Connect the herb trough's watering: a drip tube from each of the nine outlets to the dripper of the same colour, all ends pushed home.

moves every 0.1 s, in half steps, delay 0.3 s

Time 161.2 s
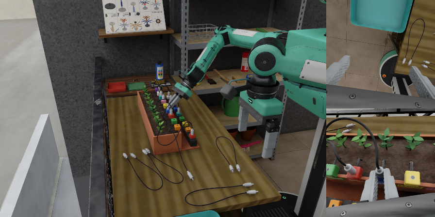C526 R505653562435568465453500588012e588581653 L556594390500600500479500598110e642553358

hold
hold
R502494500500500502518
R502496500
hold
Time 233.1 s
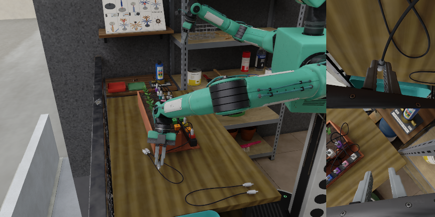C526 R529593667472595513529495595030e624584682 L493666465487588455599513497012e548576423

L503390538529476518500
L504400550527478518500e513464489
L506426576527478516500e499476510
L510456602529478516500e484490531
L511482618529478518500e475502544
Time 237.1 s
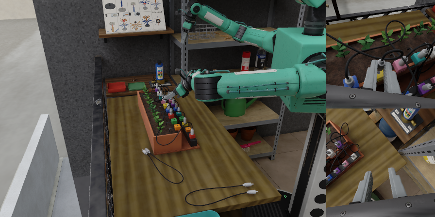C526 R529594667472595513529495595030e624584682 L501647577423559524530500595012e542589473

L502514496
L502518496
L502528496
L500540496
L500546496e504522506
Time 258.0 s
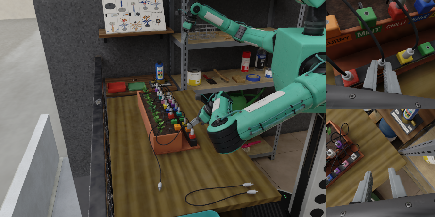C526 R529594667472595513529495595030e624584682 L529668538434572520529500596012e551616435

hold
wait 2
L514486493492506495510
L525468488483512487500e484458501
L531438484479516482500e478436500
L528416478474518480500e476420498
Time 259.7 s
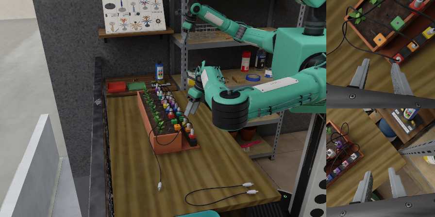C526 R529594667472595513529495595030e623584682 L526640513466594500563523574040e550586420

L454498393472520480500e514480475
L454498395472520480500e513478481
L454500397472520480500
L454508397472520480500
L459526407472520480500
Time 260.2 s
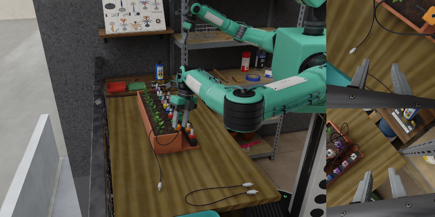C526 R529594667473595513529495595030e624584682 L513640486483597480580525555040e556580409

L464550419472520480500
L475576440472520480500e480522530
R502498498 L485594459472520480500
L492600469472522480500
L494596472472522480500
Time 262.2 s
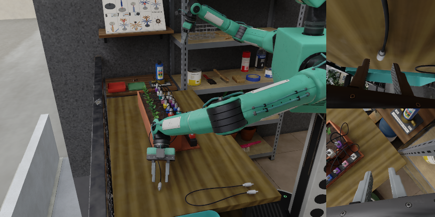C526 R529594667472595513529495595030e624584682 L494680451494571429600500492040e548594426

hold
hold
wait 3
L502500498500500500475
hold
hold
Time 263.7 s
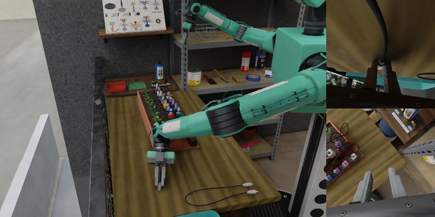C526 R529594667472595513529495595030e624584682 L494684451494571429600500491012e548596427

L508424521528478520500e517460457
L508422521530478520500e521464454
L506422520529478518500
L506422520527478518500
L508422521527478518500
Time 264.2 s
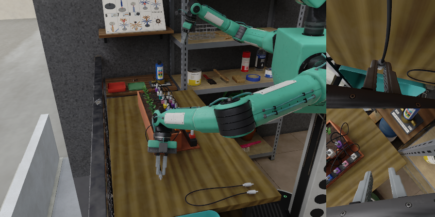C526 R529594667472595513529495595030e624584682 L495671455492584446598515510012e552589415

L508424525527478518500
L511428533529478518500
L513436545530478520500e513482481
L521456561528478520500
L528476572527480518500
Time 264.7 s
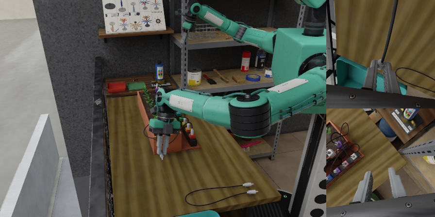C526 R529594667472595513529495595030e623585682 L497651461486593467590526535012e559582404

L530490578527480518500
L528494580529478518500
L528498580530478520500e491514513
L528498578530480520500
L528496576528480520500
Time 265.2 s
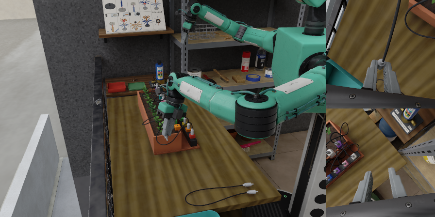C526 R529594667473595513529495595030e624584682 L502641478474596487576529558012e561581402

L528496578529478518500
L528498578529478518500
L528498576530480520500
L528502574528480520500
L523508568528478520500e483538537
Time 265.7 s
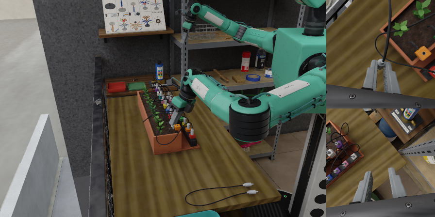C526 R529594667472595513529495595030e623585682 L509640499458591505558523578012e558586406

L516520551529478518500e492542527
L510528529527480518500
L505526512523484516500
L502516504517488513500
hold
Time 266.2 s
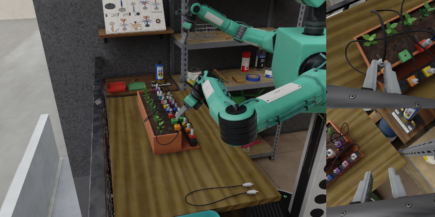C526 R529594667472595513529495595030e624584682 L514642517441579517538509592012e554596414

L500500498502498502500
hold
hold
hold
hold
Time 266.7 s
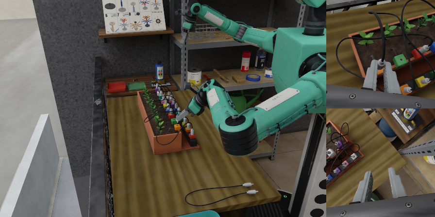C526 R529594667472595513529495595030e624584682 L515646519433571521530500596012e555603414

hold
hold
L502500496
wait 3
L502504500
L502512500
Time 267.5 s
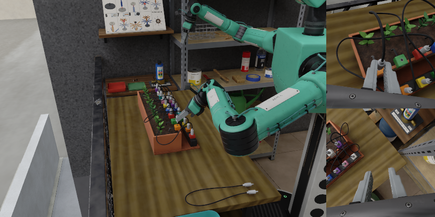C526 R529594667472595513529495595030e624584682 L514646519433571521530500596012e556603414

L502514500
L502512500
L502512498
L502514498
L502516498
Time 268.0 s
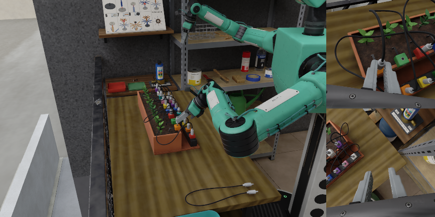C526 R529594667472595513529495595030e624584682 L514649519433571521529500596012e556605414

L502522496
L502532496
L502542494e504514500
L502538494
L502532496
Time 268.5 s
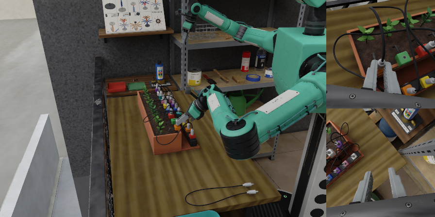C526 R529593667472595513529495595030e624584682 L515652519432570521530500596012e557607414

L502514498
L502498500
L502494500
L502492500
hold
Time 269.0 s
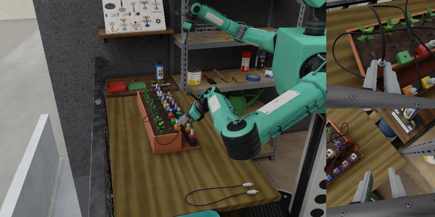C526 R529594667472595513529495595030e623584682 L514653519431569521530500596012e557608414

hold
L502494500502500502518
hold
L504498498
L502500496500500500500
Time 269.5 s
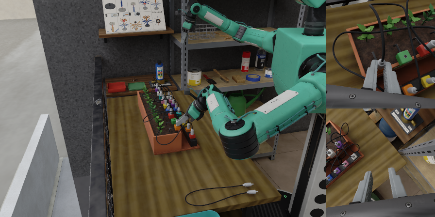C526 R529594667472595513529495595030e623584682 L514653519433572520529500596012e556607415

hold
L502500498
hold
hold
hold
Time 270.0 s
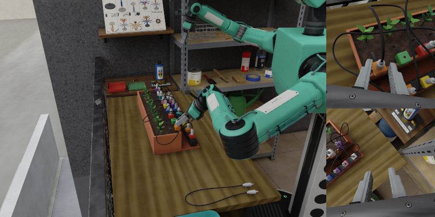C526 R529594667472595513529495595030e624584682 L514652519433571521529500596030e556607414

L514486493499498488510
L529470488498494476500
L546448474498492468500e493452490
L559440459497492462500e500448480
L569456435497492460500
L576484414497492460500
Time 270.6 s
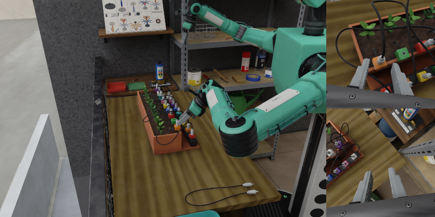C526 R529594667472595513529495595030e623584682 L518648518441578519527498596040e556604414

L577500402495492460500
L579502402495492460500
L579502404497492460500
L579502406497492460500e567482429
L579502404495492460500e571480430
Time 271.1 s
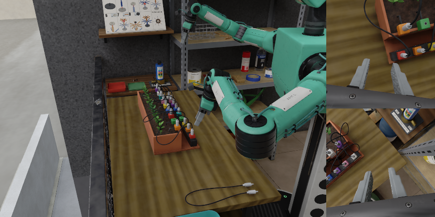C526 R529593667472595513529495595030e623584682 L536641499470594513518493598040e562596401

L581500404495492460500e575480434
L581500404497490460500
L579504406497490460500
L575518410495492458500
L570536416495492458500
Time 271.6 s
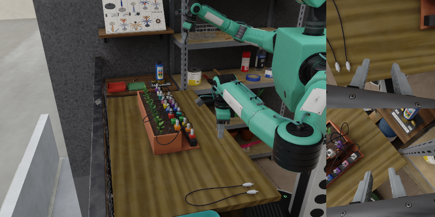C526 R529594667473595513529495595030e624584682 L556642475503600509509491599040e581591382

L555564436497492460500
L541588457497492460500
L530600472495492460500
L524598478495492462500
L523582482495492462500
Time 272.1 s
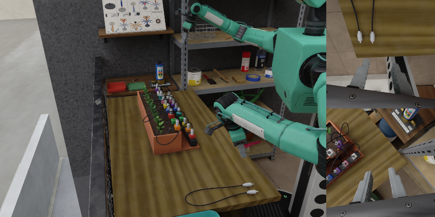C526 R529593667472595513529495595030e623584682 L573652455538592508498493600040e600590371

L519564487495492464500e470532522
L513542491498494472500
L510524495499496482500
L506510498
L502502500
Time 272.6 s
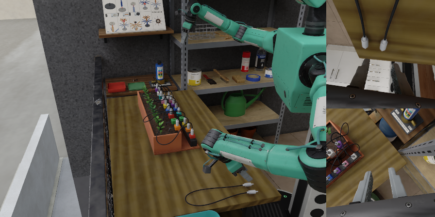C526 R529593667472595514529495595030e623584682 L579674450566574508489499599040e596600374

hold
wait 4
L500500502
hold
L502498500
hold
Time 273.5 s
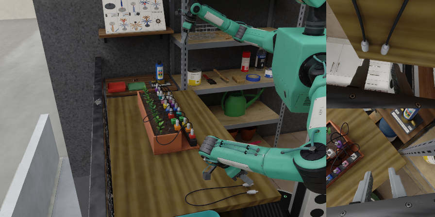C526 R529594667472595513529495595030e623584682 L579676450570571508488500599040e594602376

hold
L506514504500500500485
L508526505
L508534503
L504534500
L502524500
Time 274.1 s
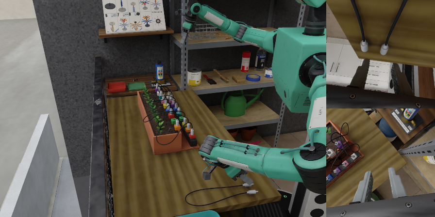C526 R529593667472595513529495595030e623584682 L580677450570571508488500599040e593602376

L502514500
hold
hold
hold
L502498500500500500475
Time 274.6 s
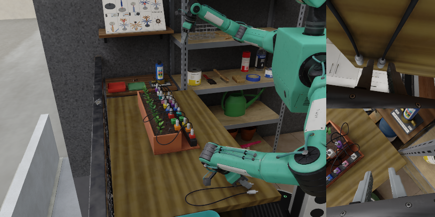C526 R529594667472595513529495595030e623584682 L580684451570571508488500599025e592606378

hold
hold
hold
hold
hold
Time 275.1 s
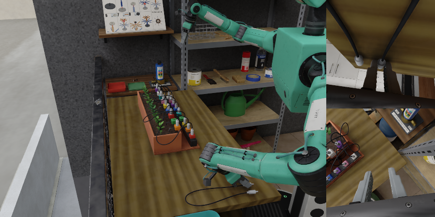C526 R529594667472595513529495595030e623584682 L580684451570571508488500599012e592606378

L496478502500500506500
L493452509499500514500
L487422513498502526500
L483402517499502534500
L479390520499502536500
L479390520499504536500e507452487
L476392524499504536500
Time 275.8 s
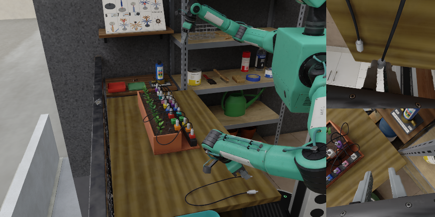C526 R529594667473595513529495595030e623584682 L578672453560580507489499599012e594601375

L468398532499504538500
L454422552499502538500
L439450573499502538500
L428476588499504538500
L425492592499504538500
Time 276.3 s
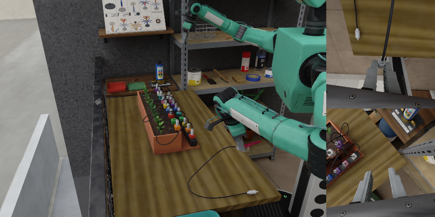C526 R529594667472595513529495595030e623584682 L571645460529595505493497600012e596590373

L425498594499502538500e408508577
L425498594499502540500e412506585
L425498594499504540500e420506584
L423498594499504540500e427508590
L423498594499504540500e433504593
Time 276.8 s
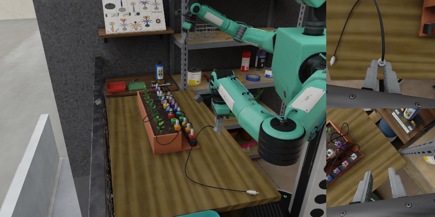C526 R529594667473595514529495595030e623584682 L551640484496600503496497600012e573591388

L423498594499504540500
L423496594499504540500
L423496594499502540500
L425498592499502538500
L428504588499504536500e469506589
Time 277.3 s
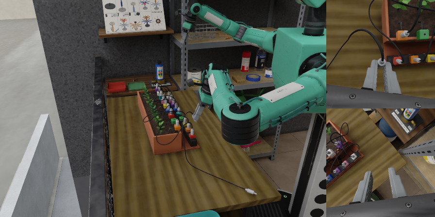C526 R529594667472595513529495595030e623584682 L531639509462592502500498600012e555592412

L441522571498504532500e478508576
L460536549500502526500
L478538524499502518500
L490530507499502512500
L498516498
